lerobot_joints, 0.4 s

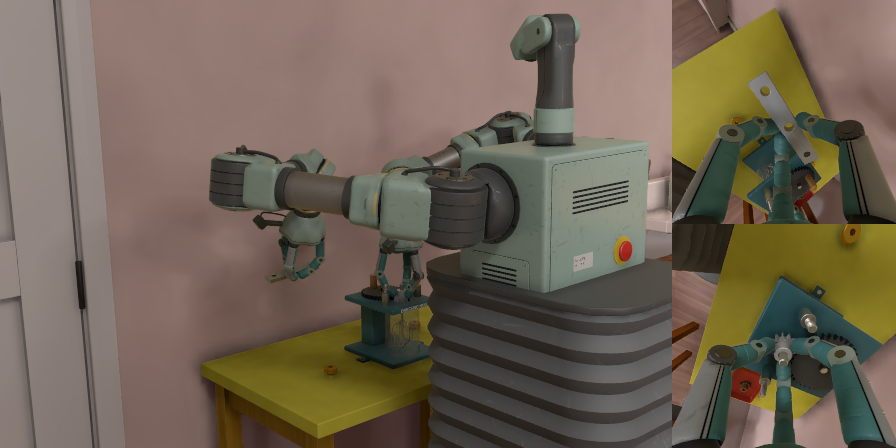R joints 99 24 -109 103 -110 86 -127, 475 -83 151, 0 0 -100, 100 -1 0, 21, tips 0 -20 146, 16 9 146, -15 8 146. L joints 96 32 -98 102 -132 88 47, 584 118 208, 37 -7 -93, 93 0 37, 17, tips 0 23 147, 10 -9 145, -10 -9 144. Torso joints 397. Base. Camera -829 1146 661, 76 -62 -20, -63 -77 -3
{"right_j1.pos": 99.4, "right_j2.pos": 23.7, "right_j3.pos": -109.3, "right_j4.pos": 103.5, "right_j5.pos": -110.3, "right_j6.pos": 86.5, "right_j7.pos": -127.2, "right_grip.pos": 15, "right_thumb_x.pos": 0.0, "right_thumb_y.pos": -20.3, "right_thumb_z.pos": 146.4, "right_index_x.pos": 16.0, "right_index_y.pos": 9.0, "right_index_z.pos": 145.8, "right_middle_x.pos": -15.2, "right_middle_y.pos": 8.4, "right_middle_z.pos": 145.8, "left_j1.pos": 96.3, "left_j2.pos": 31.6, "left_j3.pos": -97.7, "left_j4.pos": 101.8, "left_j5.pos": -131.6, "left_j6.pos": 87.9, "left_j7.pos": 47.2, "left_grip.pos": 12, "left_thumb_x.pos": 0.0, "left_thumb_y.pos": 23.5, "left_thumb_z.pos": 146.6, "left_index_x.pos": 9.7, "left_index_y.pos": -8.6, "left_index_z.pos": 144.6, "left_middle_x.pos": -9.6, "left_middle_y.pos": -8.6, "left_middle_z.pos": 144.4, "t1.pos": 396.9, "forward.pos": 0.0, "left.pos": 0.0, "turn_left.pos": 0.0}

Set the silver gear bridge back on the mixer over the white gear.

{"right_j1.pos": 104.4, "right_j2.pos": 24.9, "right_j3.pos": -107.6, "right_j4.pos": 104.5, "right_j5.pos": -107.5, "right_j6.pos": 89.6, "right_j7.pos": -128.0, "right_grip.pos": 27, "right_thumb_x.pos": 0.0, "right_thumb_y.pos": -27.3, "right_thumb_z.pos": 146.4, "right_index_x.pos": 23.3, "right_index_y.pos": 14.1, "right_index_z.pos": 146.5, "right_middle_x.pos": -24.2, "right_middle_y.pos": 13.4, "right_middle_z.pos": 145.8, "left_j1.pos": 96.4, "left_j2.pos": 31.4, "left_j3.pos": -97.7, "left_j4.pos": 102.1, "left_j5.pos": -131.7, "left_j6.pos": 88.0, "left_j7.pos": 47.4, "left_grip.pos": 2, "left_thumb_x.pos": 0.0, "left_thumb_y.pos": 13.8, "left_thumb_z.pos": 142.8, "left_index_x.pos": 4.6, "left_index_y.pos": -3.0, "left_index_z.pos": 141.3, "left_middle_x.pos": -4.6, "left_middle_y.pos": -2.8, "left_middle_z.pos": 141.2, "t1.pos": 397.0, "forward.pos": 0.0, "left.pos": 0.0, "turn_left.pos": 0.0}
